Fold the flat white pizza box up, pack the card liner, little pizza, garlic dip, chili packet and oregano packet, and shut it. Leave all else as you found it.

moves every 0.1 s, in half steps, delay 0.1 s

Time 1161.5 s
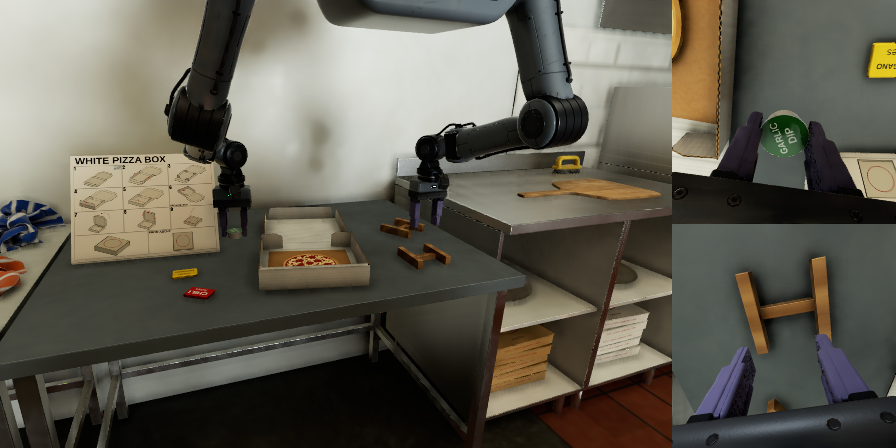C518 R564590528500600500408500461060e602511452 L433594512500600500401500485042e441512435

L586498527
L604500535
L601498534
L597496532
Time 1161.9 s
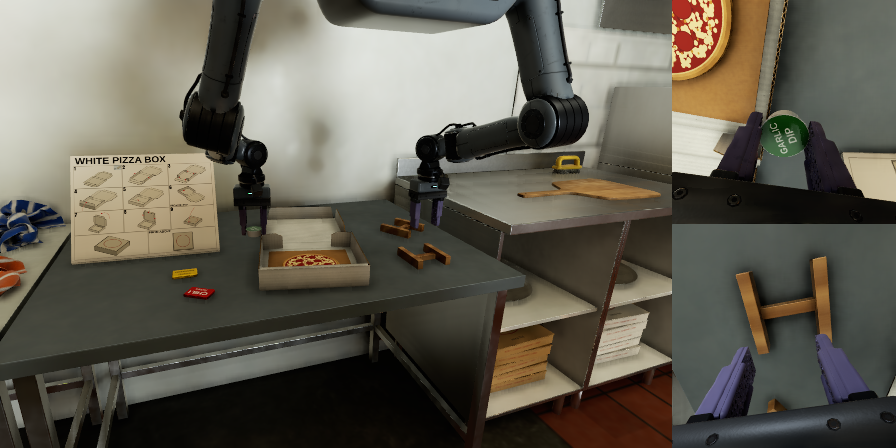C518 R565590529500600500408500461060e603511452 L448594517500600500401500485042e447514438

L599498533
L599500533
L595506532
L574534525
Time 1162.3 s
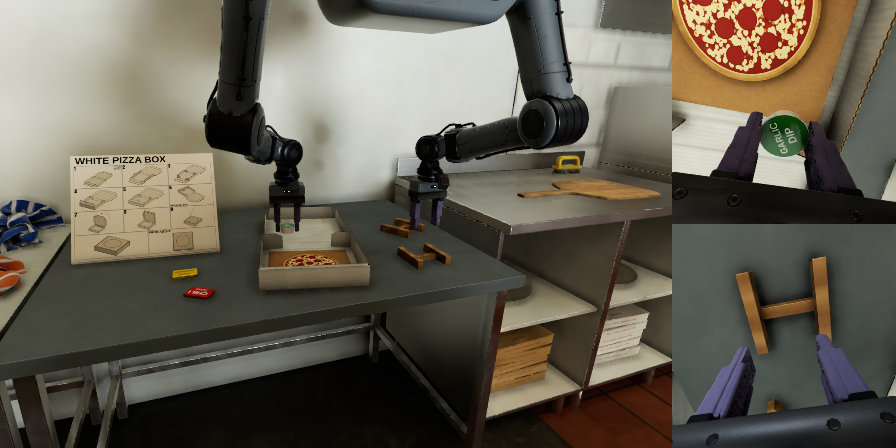C518 R564590528500600500408500461060e603511452 L470594524500600500401500485042e455515444

L546566514
L517568505
L502554501
L498536499
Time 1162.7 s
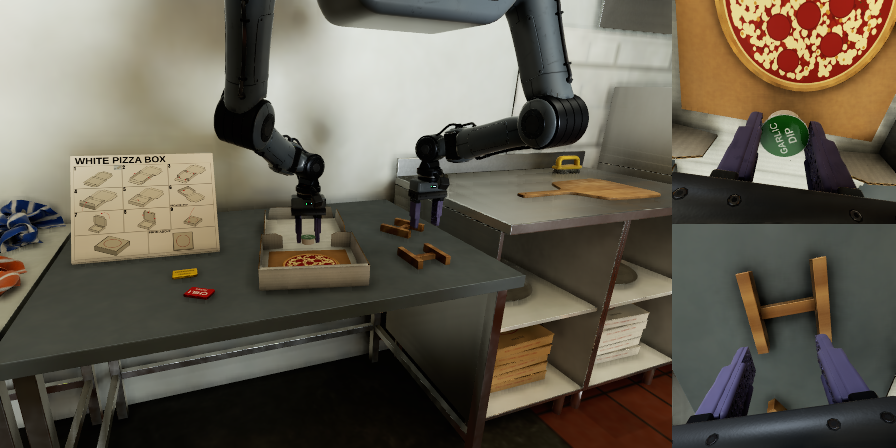C518 R564590529500600500408500461060e603511452 L481603528500600500401500485042e457514453

L498522499500500500510
L500512500500498500508
hold
hold
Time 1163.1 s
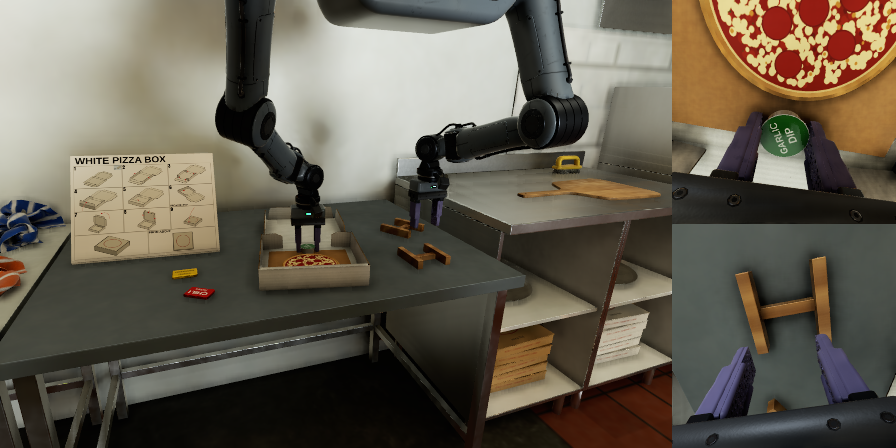C518 R564590529500600500408500461060e602511452 L481611528500600500401500485047e457513455

hold
hold
L500498500
L500486500
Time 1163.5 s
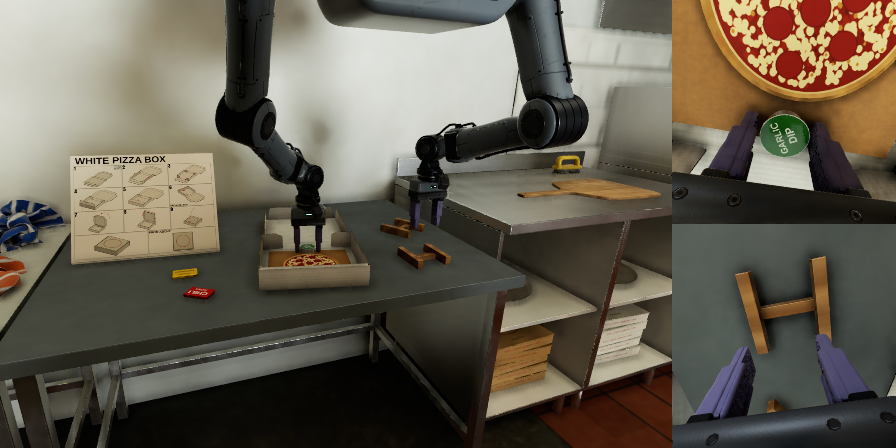C518 R564590528500600500408500461060e602511452 L481611528500600500401500484050e457513455

L500468500e491502489
L500442500
L493424496500502500534
L469448465500506500500
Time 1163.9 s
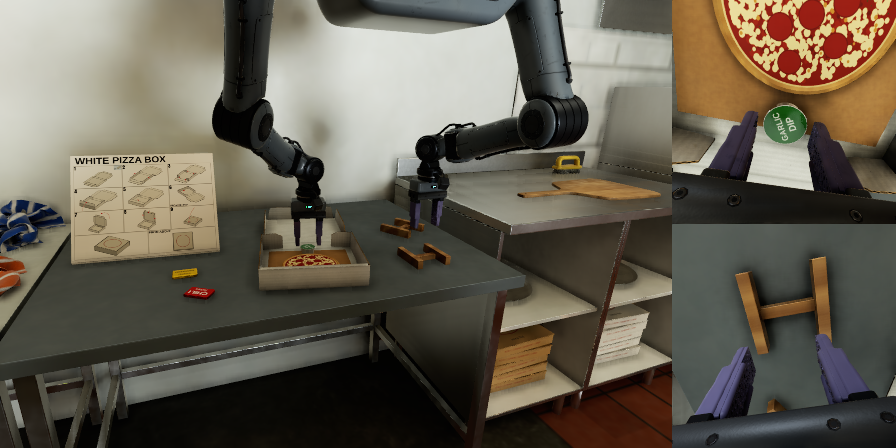C518 R564590529500600500408500461060e602511452 L481603528500600500401500485050e456514452

L441482433500510500500
L427496418498514499500
L426498420498514499500
L430498423500512500500
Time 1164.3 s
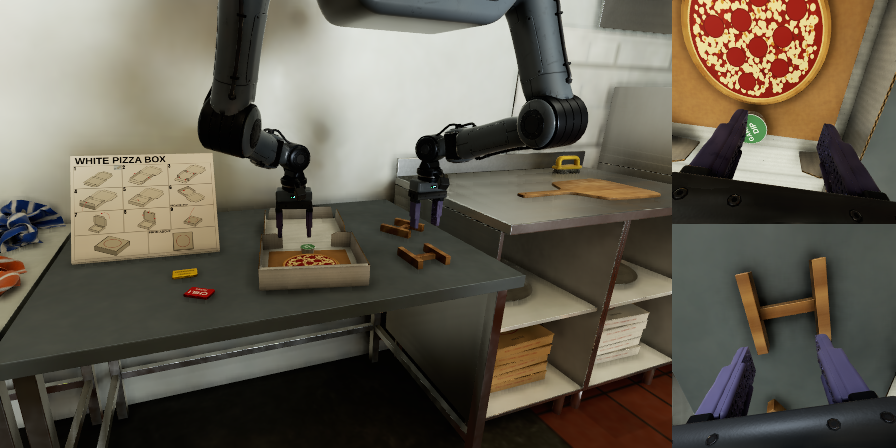C518 R564590528500600500408500461060e602511452 L473596519500600501400500490068e452516437

L428498421499514502500e456486432
L428496421499514502500e453480435
L430496423500512500500e453474435
L430498422498512499500
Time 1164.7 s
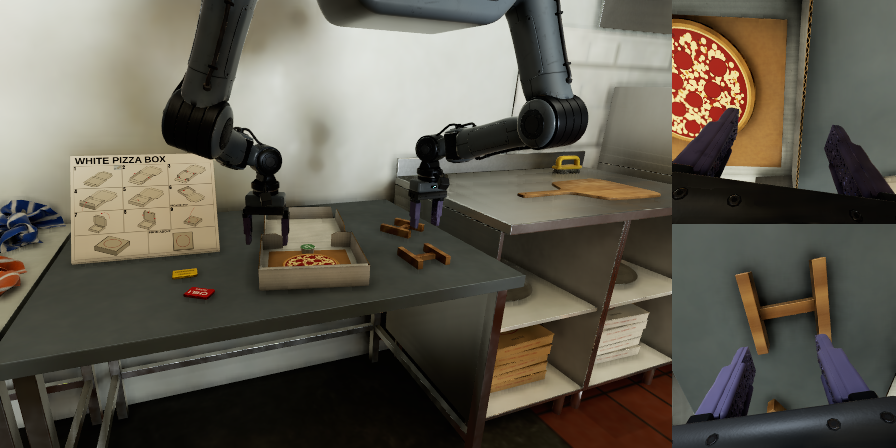C518 R564590528500600500408500461060e602511452 L457595501500600501400500501084e443513421

L430496422498514499500
L430496422500514500500
L428496421500514500500
L428496421500512500500
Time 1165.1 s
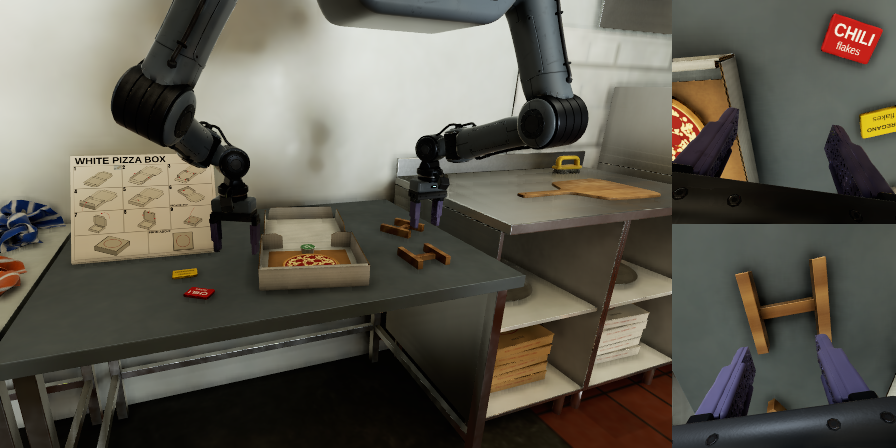C518 R564590529500600500408500461060e602511452 L439594482500600500401500513084e432505407

L433502427500510500500
L449532442
L466558462
L485544483
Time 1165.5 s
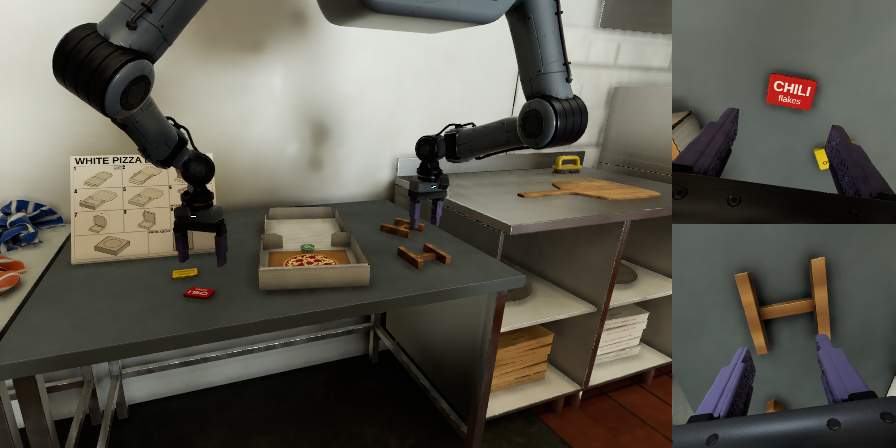C518 R564590528500600500408500461060e602511452 L424597466500600500402500520084e423495396

hold
L498500499
hold
L502506501
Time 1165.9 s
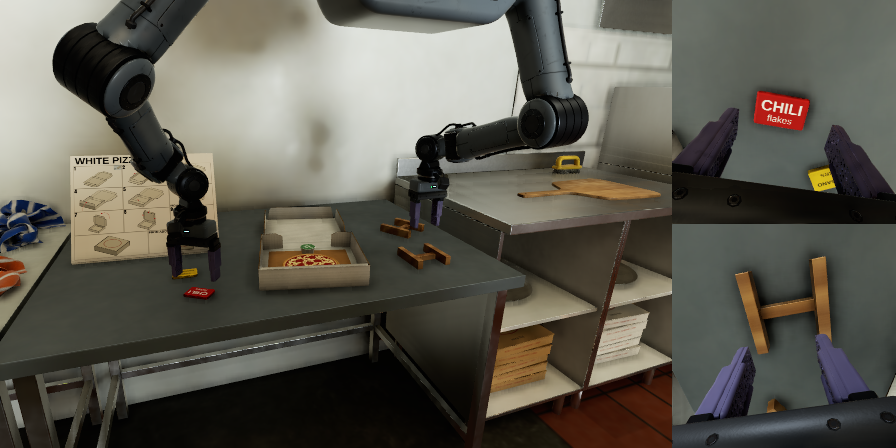C518 R564590529500600500408500461060e602511452 L422602464500600500402500520084e424495396

L502532501
L504556501500500500472
L504548501
L500528500
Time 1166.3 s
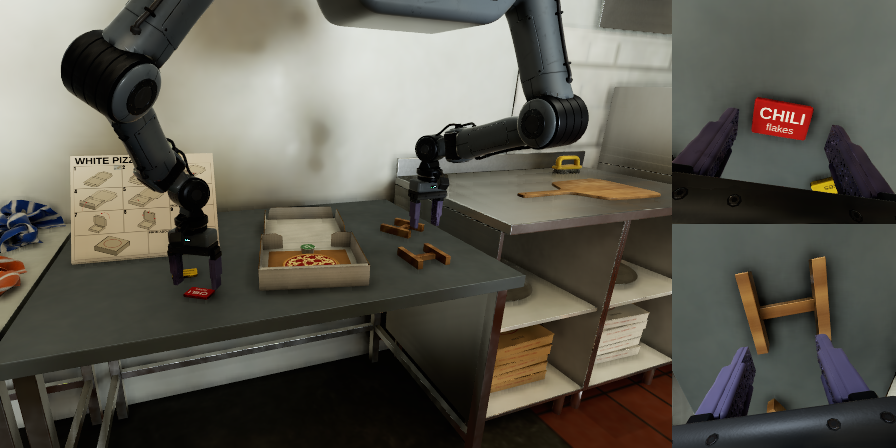C518 R564590528500600500408500461060e603511452 L423607464500600500402500519084e425497399

L496512499
hold
hold
L503496499
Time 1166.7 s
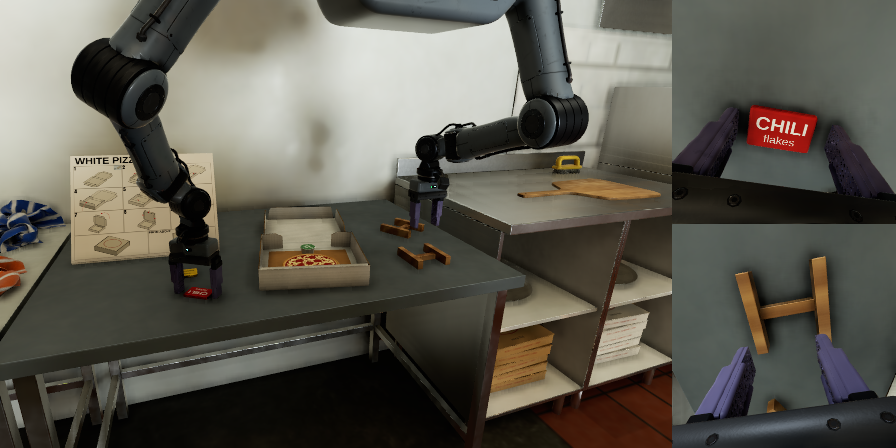C518 R564590528500600500408500461060e603511452 L423613464500600500402500519084e426499400

L500474500
L500446500
L497420501
L500412500
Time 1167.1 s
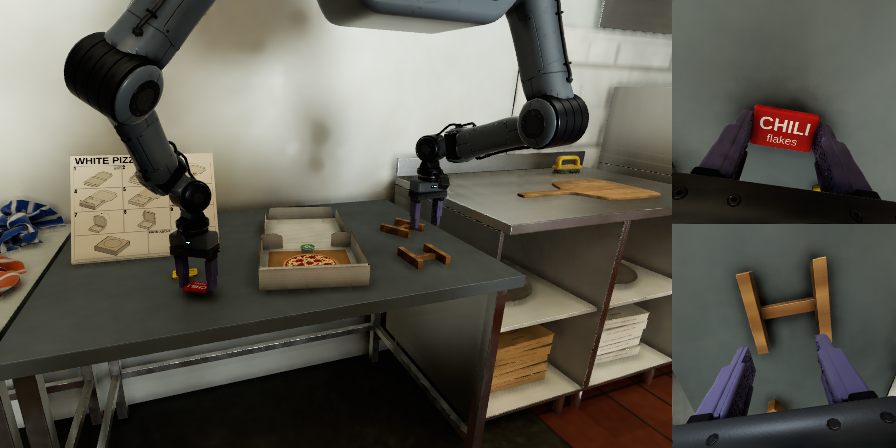C518 R564590529500600500408500461060e602511452 L423607464500600500402500519059e425496397

L500442500
L500480500
hold
L500500500
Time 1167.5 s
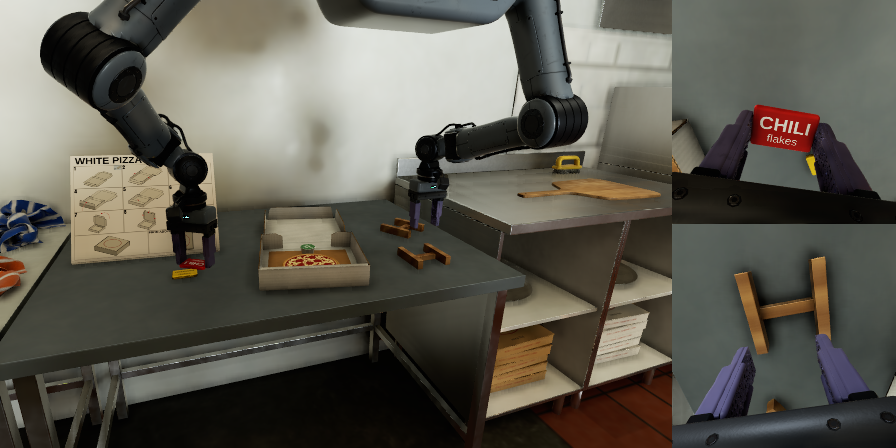C518 R564590528500600500408500461060e602511452 L423594464500600500402500520059e422492394

L503500505
L524500537500494500500
L547500571500488500500
L556500589500486500500
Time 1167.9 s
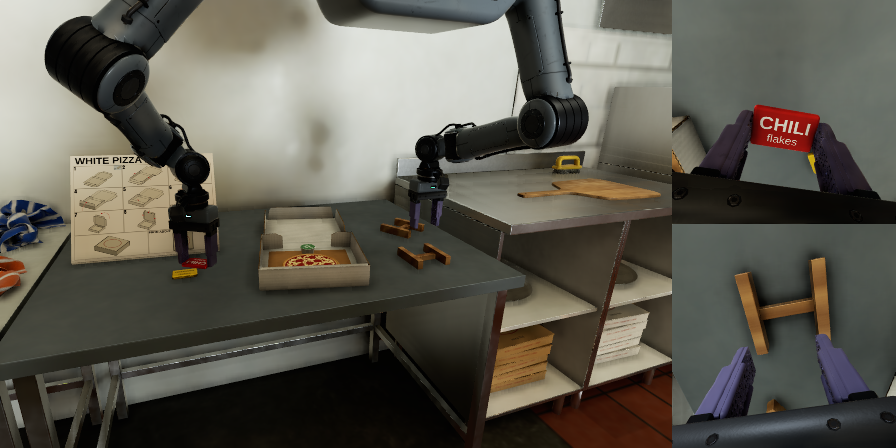C518 R564590528500600500408500461060e602511452 L425594467500600500402500518059e423495396

L557498587500486500500
L555498586500486500500
L555498586500486500500
L555498586500486500500
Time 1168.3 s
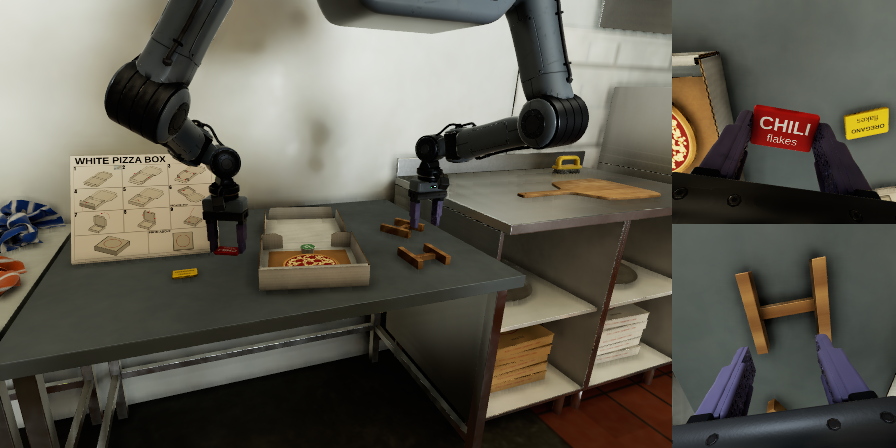C518 R564590528500600500408500461060e603511452 L437594486500600500400500507059e432506411

L555498584500486500500
L555498586500486500500
L557500587500486500500
L555500584500486500500
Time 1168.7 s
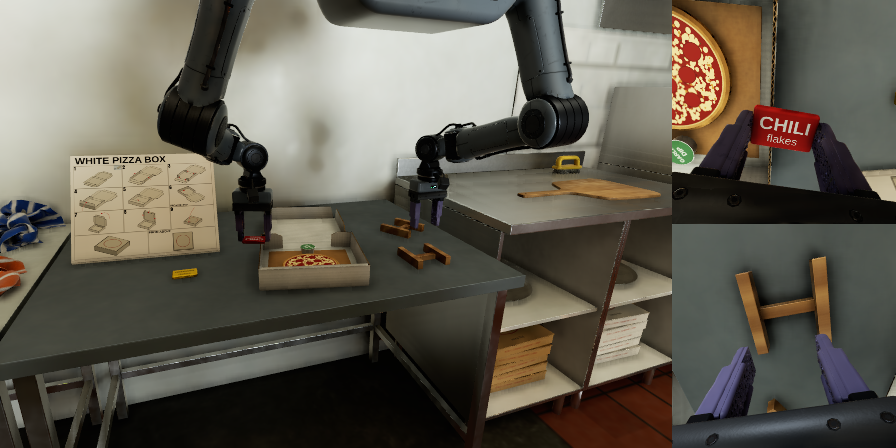C518 R564590528500600500408500461060e603511452 L450594505500600500400500496059e442513428

L552506581500488500500
L540538561500490500500
L524568537500494500500
L508568513
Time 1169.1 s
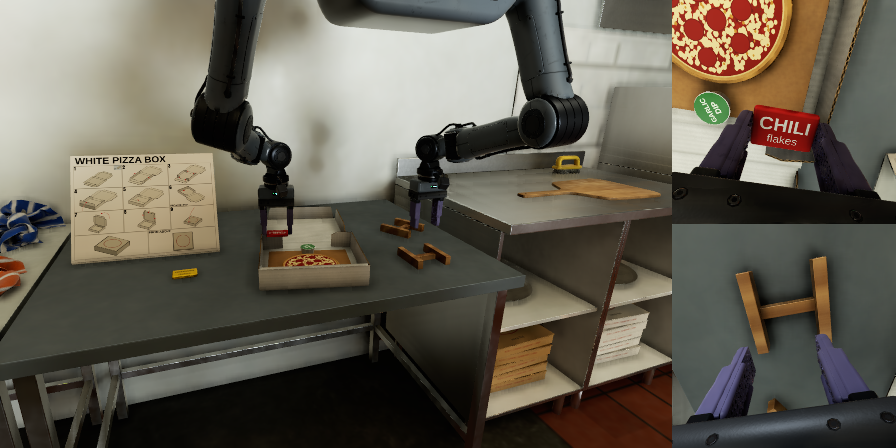C518 R564590529500600500408500461060e603511452 L461597522500600499401500487059e448514444

L501554503
L497538497
L499524497502500501509
L498512499
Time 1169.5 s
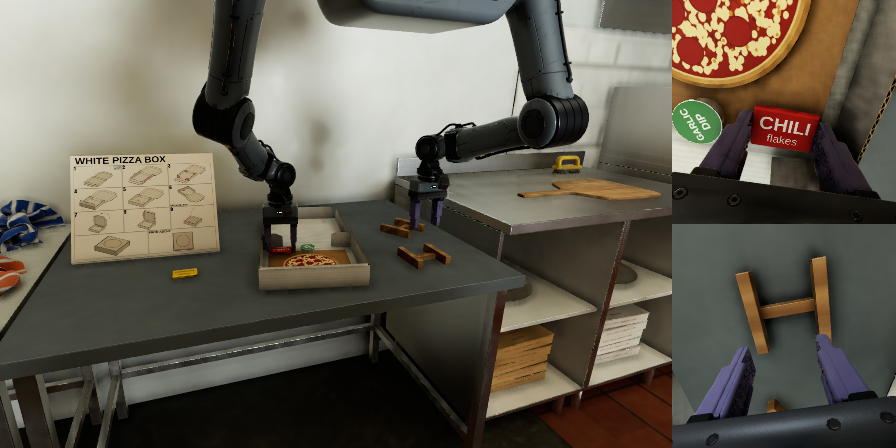C518 R564590528500600500408500461060e603511452 L462610524500600499401500486059e448512450

hold
hold
hold
hold
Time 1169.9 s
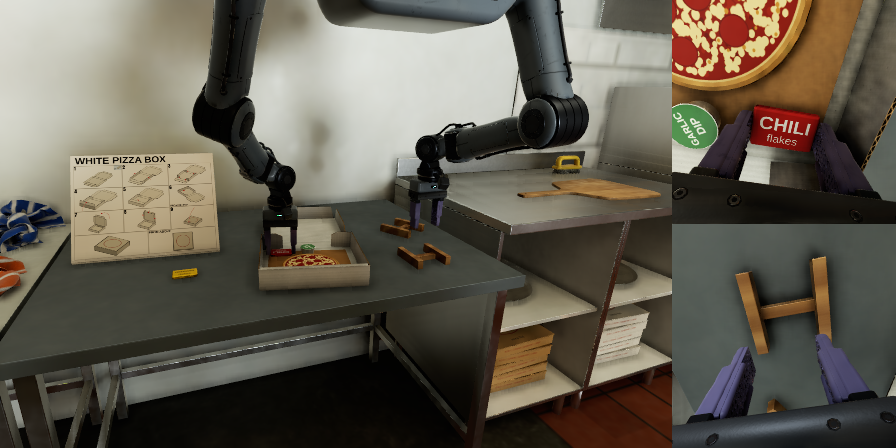C518 R564590528500600500408500461060e603511452 L462611524500600500401500485067e448512451

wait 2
L500498500
L500484500
L500468500
L502440501
